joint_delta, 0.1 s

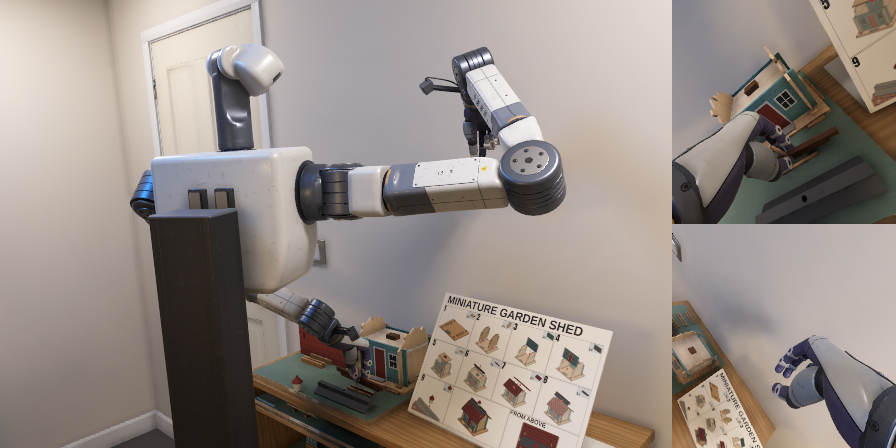R joints 86 96 -40 121 98 -96 27, 364 -424 588, 0 0 -100, 100 0 0, 14, tips 15 32 124, 23 61 126, 6 61 125, -10 40 66, -21 39 59. L joints 48 6 -111 99 0 -76 93, 347 -118 55, 7 -3 -100, -91 40 -8, 3, tips 14 -37 124, 23 -55 125, 6 -57 124, -10 -40 57, -21 -40 52. Torso joints 920. Base. Camera -943 -630 668, 91 39 -15, 38 -92 -7

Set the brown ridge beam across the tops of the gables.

R500500499499500501499501t500500500i500501500m500501500r500500500l500500499 L553498536560564454471497t502488496i499508497m500504498r499499499l500500499 B500500500
